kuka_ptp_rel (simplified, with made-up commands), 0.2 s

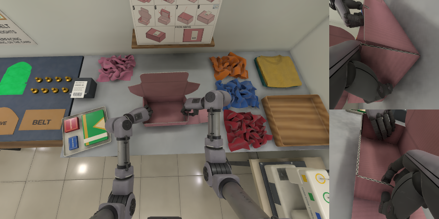R joints 17 -2 94 40 -102 -51, 467 -130 843, -22 12 -97, 38 93 3, 0, tips 13 38 108, 21 49 109, 5 46 61, -12 43 56, -28 39 49. L joints -3 -10 109 32 -71 -97, 483 120 825, 58 0 -81, -14 99 -10, 12, tips 16 -38 123, 22 -64 124, 5 -66 124, -13 -67 122, -32 -67 109. Torso joints 483. Base. Head 0 69. Camera 217 0 1571, 36 0 -93, 0 -100 0

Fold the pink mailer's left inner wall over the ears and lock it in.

R: PTP_REL {A1 0.01, A2 -0.09, A3 -0.03, A4 -0.06, A5 0.02, A6 -0.01}
L: PTP_REL {A1 0.45, A2 0.56, A3 -0.17, A4 0.59, A5 -0.75, A6 0.50}
L: GRIP(0.1)
L: SET_thumb({thumb_x -2.0, thumb_y 20.7, thumb_z 8.1})
L: SET_index({index_x 0.0, index_y -6.3, index_z 2.1})
L: SET_middle({middle_x 0.0, middle_y -1.8, middle_z 0.9})
L: SET_ring({ring_x 0.0, ring_y -2.6, ring_z 0.2})
L: SET_little({little_x 0.4, little_y -1.2, little_z 0.0})
